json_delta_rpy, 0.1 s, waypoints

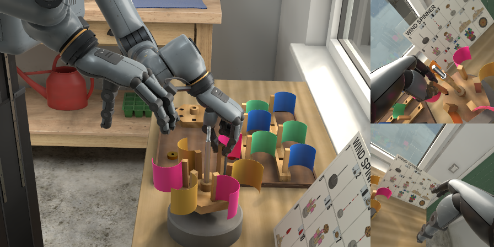R 466 -295 379, 22 1 -98, 97 6 22, 96, tips 17 -13 122, 29 106 123, 6 107 125, -18 107 121. L 531 -12 188, -1 -2 -100, -100 -7 1, 0, tips 16 -35 123, 24 -56 125, 6 -45 64, -14 -43 56. Base. Camera 828 -1047 812, -31 83 -47, 93 36 2

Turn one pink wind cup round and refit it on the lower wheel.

{"right": {"position": {"x": -0.2, "y": 0.3, "z": -0.1}, "thumb": {"thumb_x": 0.0, "thumb_y": 0.1, "thumb_z": 0.0}, "index": {"index_x": 0.0, "index_y": -0.1, "index_z": 0.0}, "middle": {"middle_x": 0.0, "middle_y": -0.1, "middle_z": 0.0}, "ring": {"ring_x": 0.0, "ring_y": -0.1, "ring_z": 0.0}}, "left": {"position": {"x": -0.5, "y": 1.8, "z": 1.9}, "rotation": {"roll": -0.1, "pitch": 0.5, "yaw": 3.5}, "thumb": {"thumb_x": 4.9, "thumb_y": -17.1, "thumb_z": -6.1}, "index": {"index_x": -1.0, "index_y": 17.1, "index_z": -7.9}, "middle": {"middle_x": 0.0, "middle_y": -0.1, "middle_z": 0.0}, "ring": {"ring_x": 0.1, "ring_y": 0.0, "ring_z": -0.1}}, "base": {"forward": 0.7, "left": 0.1, "turn_left": -0.1}}
